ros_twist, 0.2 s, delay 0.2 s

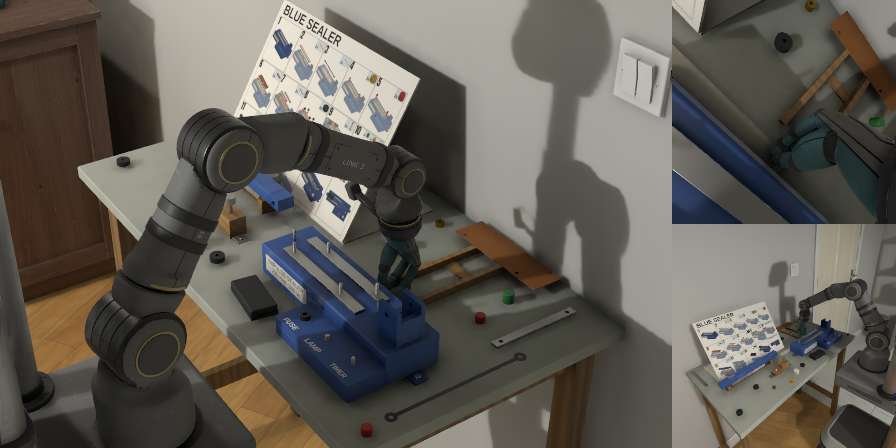R 475 39 16, -56 0 -83, 83 0 -56, 0, tips 12 37 104, 18 43 105, 3 42 105. Base. Camera -328 -1074 1018, 46 71 -54, 84 -54 0

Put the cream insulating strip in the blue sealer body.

twist: {linear: {x: -0.001, y: 0.076, z: -0.004}, angular: {x: 0.00, y: 0.00, z: 0.00}}
gripper: {position: 0.000}
thumb: {thumb_x: 0.000, thumb_y: 0.000, thumb_z: 0.000}
index: {index_x: 0.000, index_y: 0.000, index_z: 0.000}
middle: {middle_x: 0.000, middle_y: 0.000, middle_z: 0.000}
cmd_vel: {linear: {x: 0.000, y: 0.000}, angular: {z: 0.00}}
